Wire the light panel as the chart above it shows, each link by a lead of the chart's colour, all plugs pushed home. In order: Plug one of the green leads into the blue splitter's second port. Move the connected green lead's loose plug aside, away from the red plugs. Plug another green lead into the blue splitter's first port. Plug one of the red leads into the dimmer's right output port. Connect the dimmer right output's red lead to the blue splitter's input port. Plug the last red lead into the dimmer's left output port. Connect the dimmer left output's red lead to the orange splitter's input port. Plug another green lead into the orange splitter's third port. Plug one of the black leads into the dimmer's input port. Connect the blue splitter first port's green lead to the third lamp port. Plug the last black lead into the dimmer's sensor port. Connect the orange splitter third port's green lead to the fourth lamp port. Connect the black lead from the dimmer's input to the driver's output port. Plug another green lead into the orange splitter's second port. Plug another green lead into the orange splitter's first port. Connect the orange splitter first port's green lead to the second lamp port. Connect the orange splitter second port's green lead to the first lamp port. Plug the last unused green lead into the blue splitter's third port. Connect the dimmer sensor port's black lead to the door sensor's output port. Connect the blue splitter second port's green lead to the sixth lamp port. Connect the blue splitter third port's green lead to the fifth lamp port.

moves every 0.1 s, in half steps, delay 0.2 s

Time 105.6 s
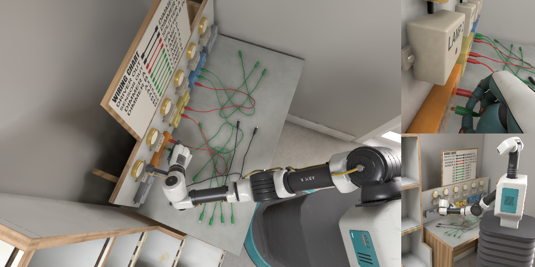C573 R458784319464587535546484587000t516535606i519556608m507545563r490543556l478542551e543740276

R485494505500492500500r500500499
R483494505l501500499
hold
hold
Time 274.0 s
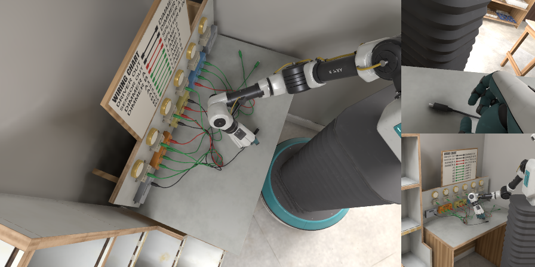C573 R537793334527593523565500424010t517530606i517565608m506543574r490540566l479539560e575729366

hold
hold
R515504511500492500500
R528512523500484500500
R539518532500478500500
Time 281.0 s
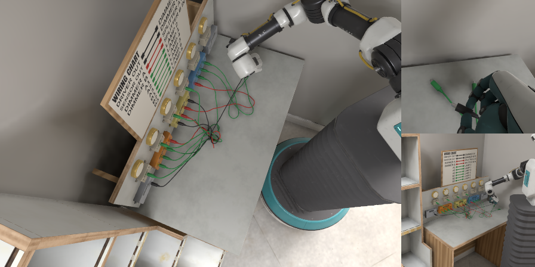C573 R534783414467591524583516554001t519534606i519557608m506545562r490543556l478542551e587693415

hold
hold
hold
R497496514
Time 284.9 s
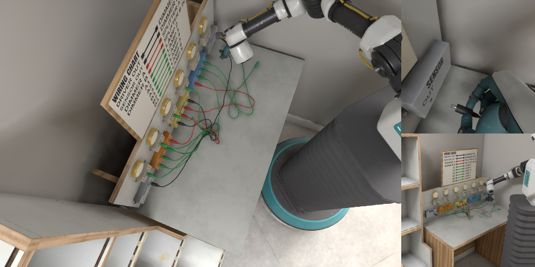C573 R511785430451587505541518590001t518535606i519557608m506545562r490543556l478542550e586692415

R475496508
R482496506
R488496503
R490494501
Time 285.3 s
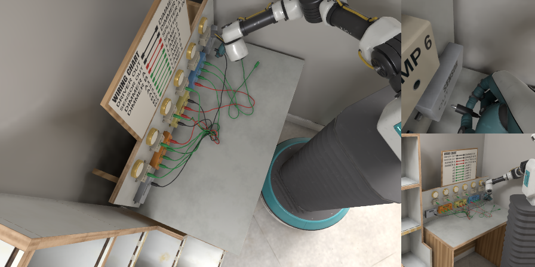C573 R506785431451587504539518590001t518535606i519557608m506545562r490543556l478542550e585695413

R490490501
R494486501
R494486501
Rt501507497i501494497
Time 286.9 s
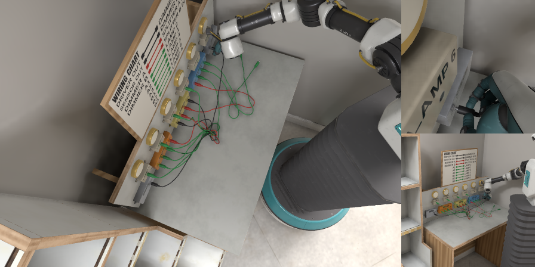C573 R503784433451587504539518590000t515536605i518557609m506545562r490543556l479542551e583696411

hold
hold
R494494499t505516491i504483489
R498494496t501506497i501494497
Rt500499500i500501500
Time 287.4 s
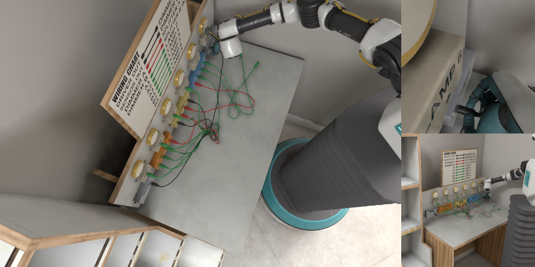C573 R502784433451587504539518590000t515536606i518557609m506545562r490543556l479542551e583697411

Rt500497500i500503500
R498496496t500495500i499505500
hold
Rt500499500
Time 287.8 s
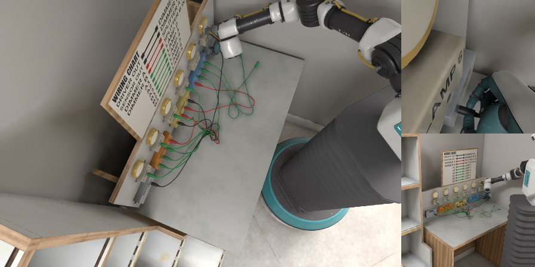C573 R502784433451587504539518591003t515534606i518559609m506545562r490543556l479542551e583696412

R504494498t501498500i500504499m500499505r500498503l500499501
R504488498t502498500i500503499m500498507r500497504l500498505
R506482499t502498501m500499508r500498506l500499504
R512472499m500499507r500499504l500499503
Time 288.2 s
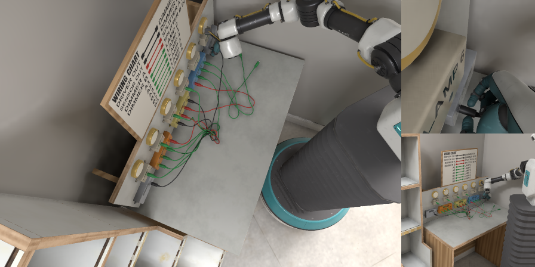C573 R502783433451587504539518591008t515531606i518564608m506545565r490542558l478541552e583695412

R520468498502502500500l500500502
R539466488506506497500m500500503r500500502
R562472478512514495500r500500502l500500502
R592484471511534489500r500500502
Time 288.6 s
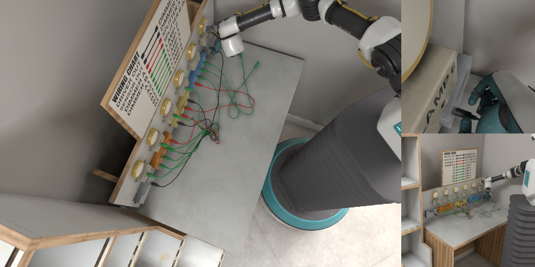C573 R504779433451587505539517590010t517529607i518565608m506543573r490540562l478540556e583688415

R609500467506554483500r500500502l501500502
R614520469500568480500r500500502
R604540472498572478500
R580556480498566482500l500499501
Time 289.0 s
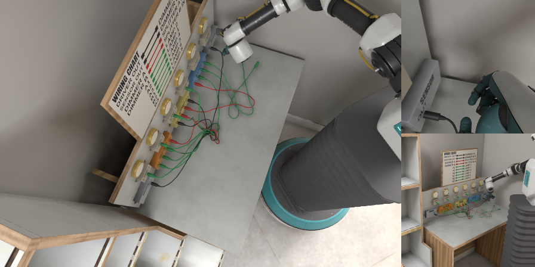C573 R521777429460589520560509579010t517529607i518565608m506544574r490540565l478540558e585686417

R557566487498554484500
R532560495499536490500
R514546499499520494500
R504524500
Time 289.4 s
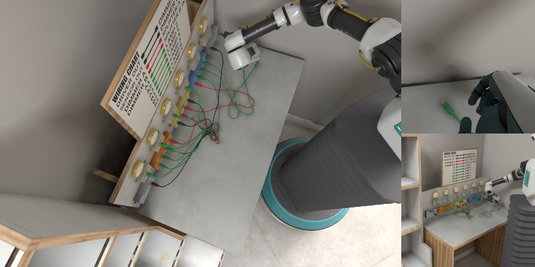C573 R536788427481593531587502550010t517529607i518565608m506544574r490540566l479539560e587703409

hold
hold
hold
hold
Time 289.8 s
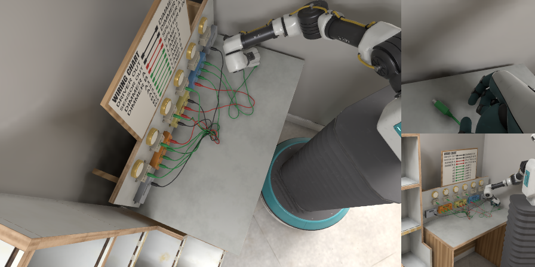C573 R537793427484593532589500545010t517529607i518565608m506544574r490540566l478539560e587706407

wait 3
R491504515
R485510534
R478518544
R480518542
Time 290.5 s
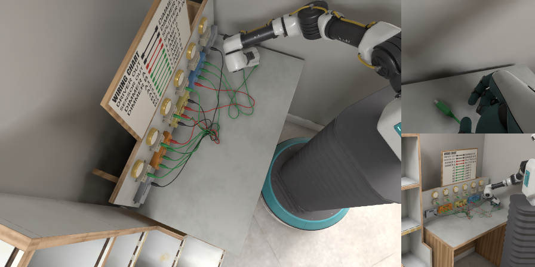C573 R536794430484593532589500545010t517529607i518565608m506544574r490540566l478539560e586707406

R487520527
R495520511
R500518498
R502514496
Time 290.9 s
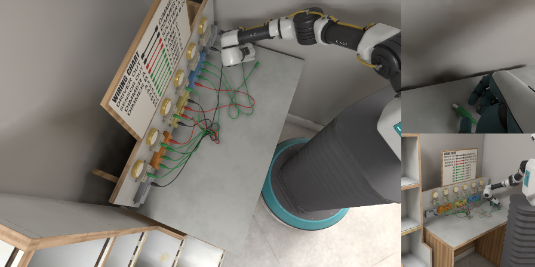C573 R533799436484593532589500545010t517529607i518565608m506544574r490540566l478539560e583709402

R502508498
R502504498
hold
hold
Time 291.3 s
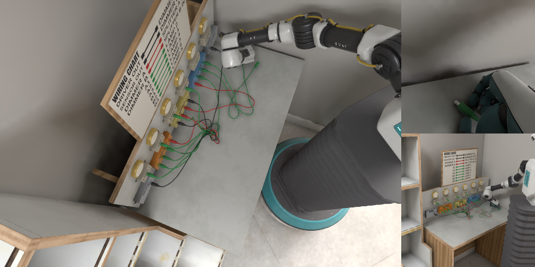C573 R533801436484593532589500545010t517530606i518565608m506544574r490540566l478539560e582711400

Rt500504500i500495500
hold
Rt500504500i500495500
Ri501495500
Ri501495500
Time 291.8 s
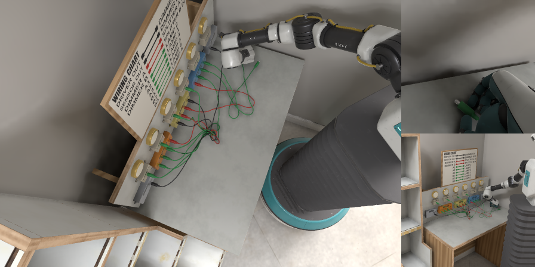C573 R533801435484593532589500545004t518533606i518561608m506544574r490540566l478539560e582711400

Rt500497500i500499500
Rt500501498i500498498m500500499r500500499l500501499
Rt501506496i501495496m500500497r500500497l501500497
R500498498t501509496i501493496l501501497
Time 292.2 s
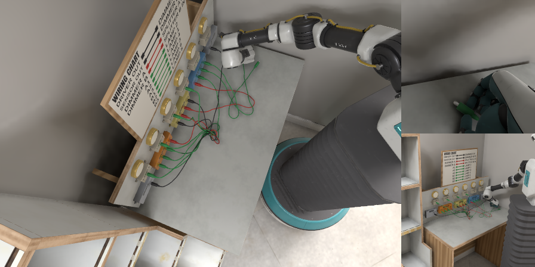C573 R533802436484593532589500545004t518532606i518558608m506544574r490540566l478539559e582711400

Rt501505498i501495498m500500497r500500497
Rt500503500i500497500m500500497r500500497l501501497
Rt500502500m500500497r500500497
Rm500500497r500500497l500500498
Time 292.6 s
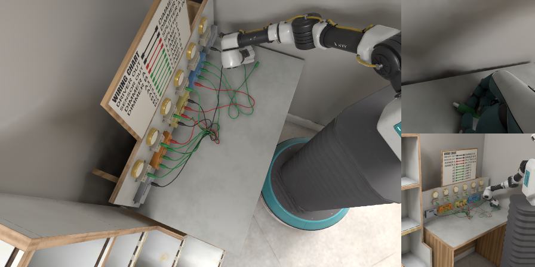C573 R533802435484593532589500545001t518535605i519557607m507544570r490540562l479540556e582711400

Rt501503499i501496498m500500497r500500497l500500498
R502494498t501506498i501494497m500500497l500500498
R502488498t501507497i501493496m500500497r500501498
R500480498t501506497i501494497m500500497l500501498
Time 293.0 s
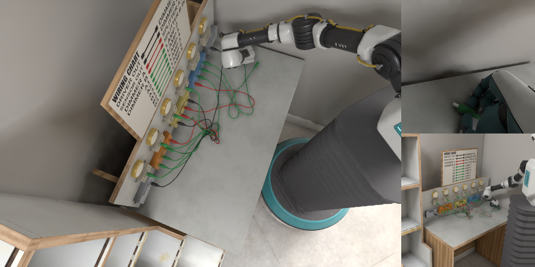C573 R533802435484593532589500545001t518535605i519557607m507544566r491540559l479540553e582711400

R500472498t501503499i501497499m500501498r499501498
R500456498502498500500r499501499
R498440500504492498500m500501499r499501499l500501499
R494420497506482495500t500505499i500495498r500502499
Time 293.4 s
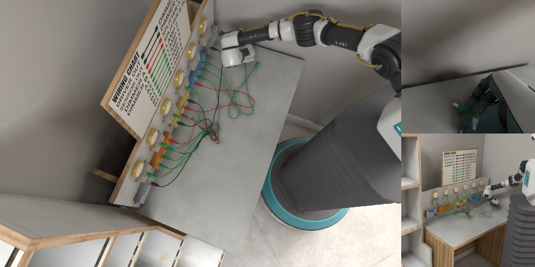C573 R533797436483593532589500545001t518535606i519557608m507544563r490541557l479541551e583709403

R485402489507466493500t500505498i500494497
R476394480511452491500i501494497
R469396471513444489500t501506497i501493497
R461404466513440491500t501508496i501492496
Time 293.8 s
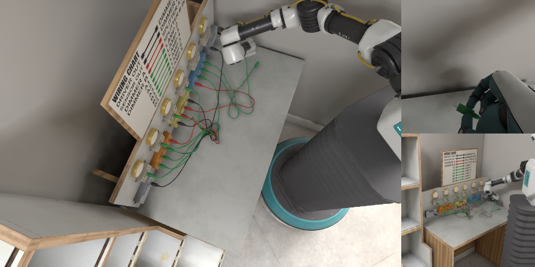C573 R531781434480592533579495561001t517535606i518557608m507545563r490543556l478542551e585696412

R452410462513440493500t502509496
R442420465512444497500t502510496i502491495
R435436470508452501500t502511495i502490494
R438456480505464506500t501507497i501493496
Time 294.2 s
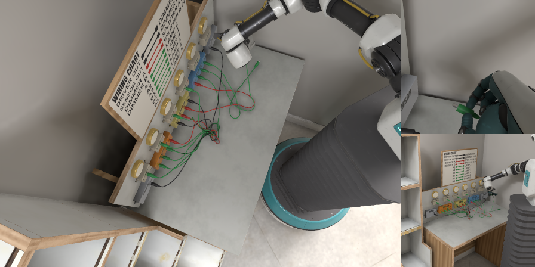C573 R520763427471590531547485587000t518535606i519557608m507545563r490543556l478542551e581680417

R449470487501476506500t501504498i501495497
R465482491499488506500
hold
R496496496
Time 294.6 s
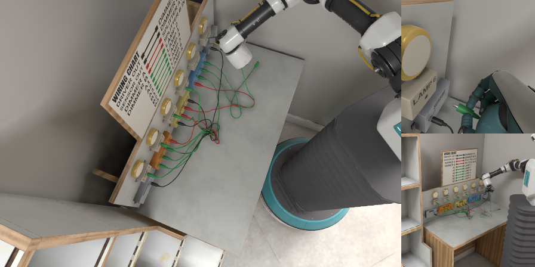C573 R511758425464589528534485593001t518535606i518557608m507545563r490543556l478542551e578675417

hold
hold
R490494503500492500500
R478494506500486498500
R471492511500482498500
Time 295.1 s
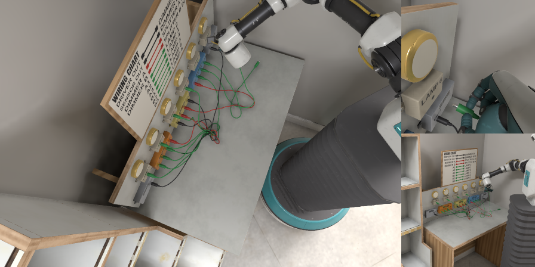C573 R511758425463589527534486593001t518535606i518557608m507545563r490543556l478542551e578675417

R471494511498484498500
R475494508
R482496506500496498500
R488496503
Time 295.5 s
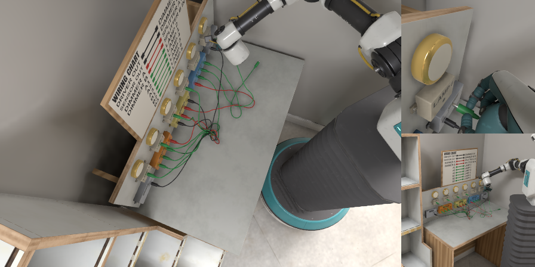C573 R505758427462590522524486596001t518535606i518557608m507545563r490543556l478542551e577673416

R490494503
R492494501
R494492499
R494492499
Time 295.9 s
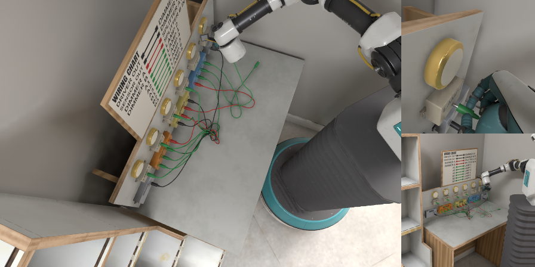C573 R503758428462590522523486596001t518535606i518557608m507545563r490543556l478542551e577676416

Rt501506497i501494496
Rt502507497i502492496
Rt502508496i502491495
Rt502509496
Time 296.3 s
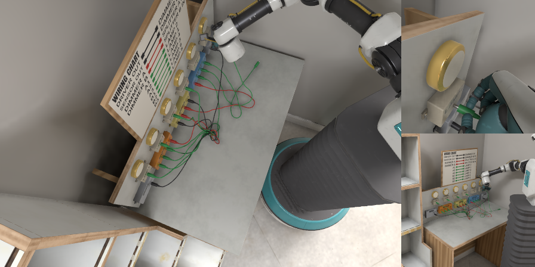C573 R503757428462590522523486596001t517535606i518557608m507545563r490543556l478542551e578676416

R494494499t502510496i502489494
hold
R492494499i501489493
Ri498489492
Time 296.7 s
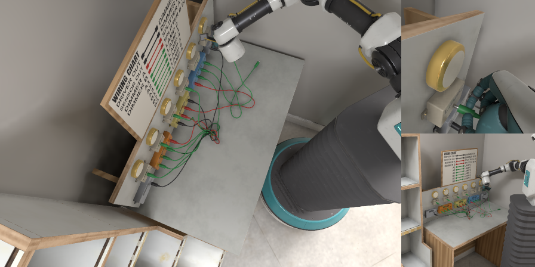C573 R502757428462590522523486596000t517535606i523557609m507545563r490543556l478542551e578676416

hold
Rt504511494i498490494
hold
hold
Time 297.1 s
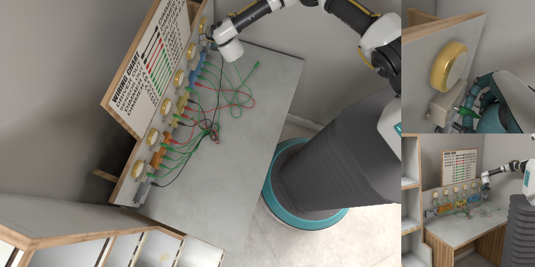C573 R501757428462590522523486596000t516535606i521556607m507545563r490543556l478542551e577677416

hold
hold
R494496503500512502500t504514493i502489493
R490496503502524504500t505520488i504483488m500500501l500500501
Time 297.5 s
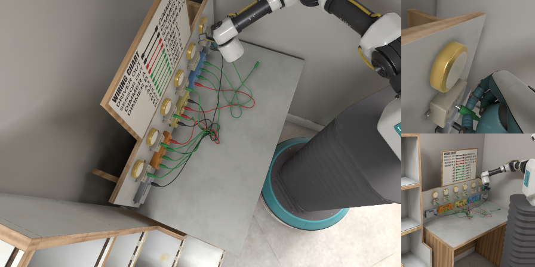C573 R502757428462590522523486596001t517535606i519556608m507545563r490543556l478542551e578677416

R486496503503530506500t505521487i503481486
R486496501502526504500t506522486i501480484
R486498503500518502500i504480485
R484496504i504480485m500500499
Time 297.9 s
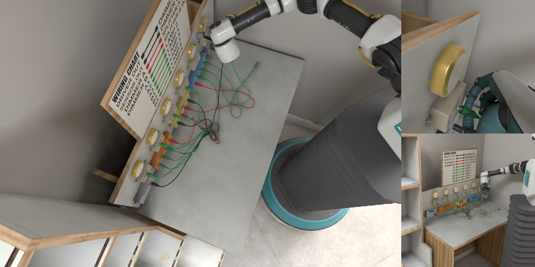C573 R501757429464589528536486592000t514536606i519556608m507545563r490543556l478542551e578687413

hold
R488492505502500502500
R490494503
hold
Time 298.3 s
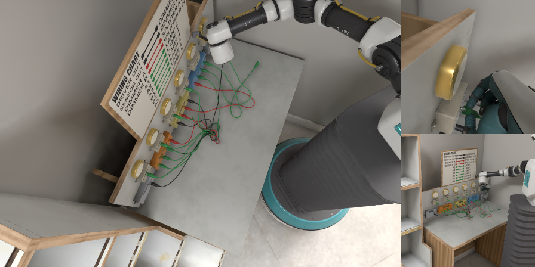C573 R500757429465589529541487590000t513537605i519556608m507545563r490543556l478542551e577690411

Rt511521488l500500499
hold
hold
hold
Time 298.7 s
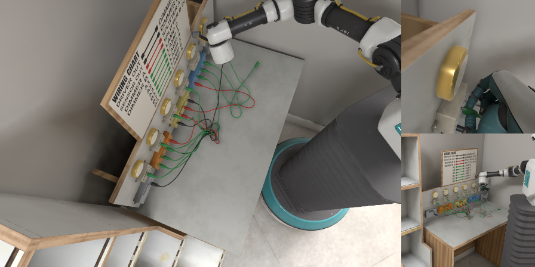C573 R499758429464589530541486590000t513537605i519556608m507545562r490543556l478542551e577691411

R490494501
hold
R488494501
hold
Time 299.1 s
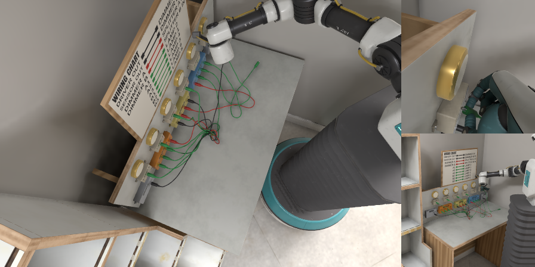C573 R499758429464588530541486590000t513537605i519556608m507545562r490543556l478542550e577691411

hold
hold
R490492499t512521488i505480484
hold
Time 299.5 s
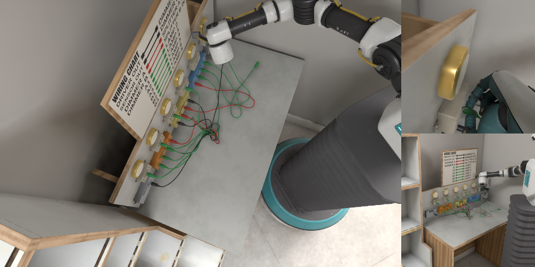C573 R499758429464588530541486590000t513537605i519556608m507545562r490543556l478542550e577691411

hold
R490492499
R490492499
hold
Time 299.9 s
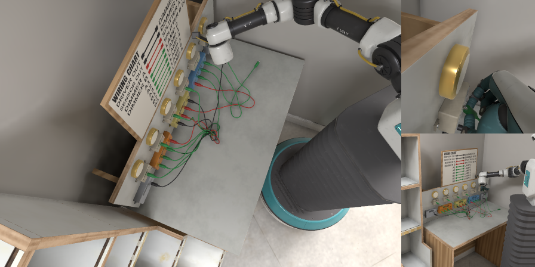C573 R499758429464588530541486590000t517536605i519556608m507545562r490543556l478542550e577692411

Rt500516490i503486491
hold
Ri503485490
Rt501517489i504484490
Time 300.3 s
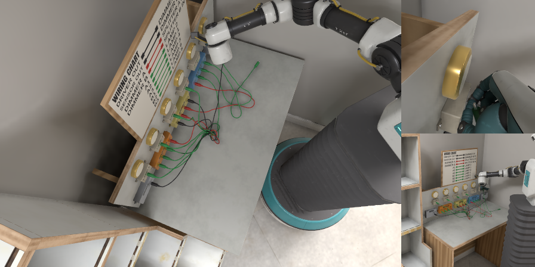C573 R498757429464588530541486590000t520541604i520551605m507545562r490543556l478542550e577692410

R496494502t501518488i504484489
Ri504483489
Rt501519487i504483488
hold
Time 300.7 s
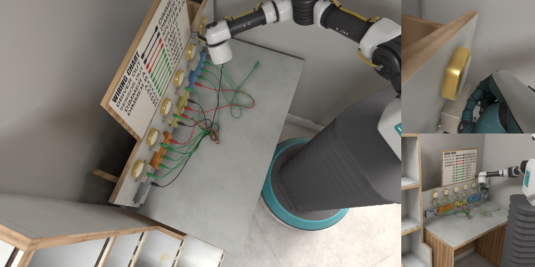C573 R498757429464589530541486590000t520541605i520550606m507545562r490543556l478542550e577691411

R500498498i504483487
hold
Ri504482487
hold
